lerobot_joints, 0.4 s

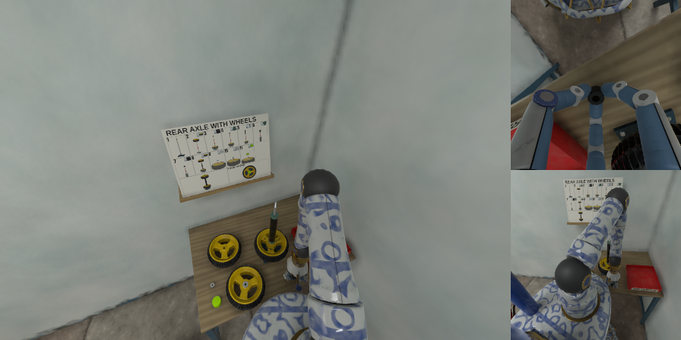R joints 3 59 -2 126 -24 -5 -32, 370 -26 662, -1 0 -100, 61 79 -1, 15, tips 0 -15 146, 15 8 146, -13 7 145. Torso joints 537. Base. Camera 26 151 1572, 78 0 -63, 0 -100 0
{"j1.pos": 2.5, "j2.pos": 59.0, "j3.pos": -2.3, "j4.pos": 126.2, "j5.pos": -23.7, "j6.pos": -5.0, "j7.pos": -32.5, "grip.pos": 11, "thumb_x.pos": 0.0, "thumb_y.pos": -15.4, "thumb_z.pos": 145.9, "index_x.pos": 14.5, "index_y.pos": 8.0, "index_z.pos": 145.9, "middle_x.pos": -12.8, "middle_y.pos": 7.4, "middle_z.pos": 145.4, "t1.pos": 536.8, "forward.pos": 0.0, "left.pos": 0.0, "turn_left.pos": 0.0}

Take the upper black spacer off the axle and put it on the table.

{"j1.pos": 1.0, "j2.pos": 64.3, "j3.pos": -3.6, "j4.pos": 123.4, "j5.pos": -22.9, "j6.pos": -8.1, "j7.pos": -32.2, "grip.pos": 1, "thumb_x.pos": 0.0, "thumb_y.pos": -8.0, "thumb_z.pos": 142.4, "index_x.pos": 9.0, "index_y.pos": 3.5, "index_z.pos": 143.4, "middle_x.pos": -7.8, "middle_y.pos": 0.9, "middle_z.pos": 141.9, "t1.pos": 536.9, "forward.pos": 0.3, "left.pos": -0.2, "turn_left.pos": 0.0}
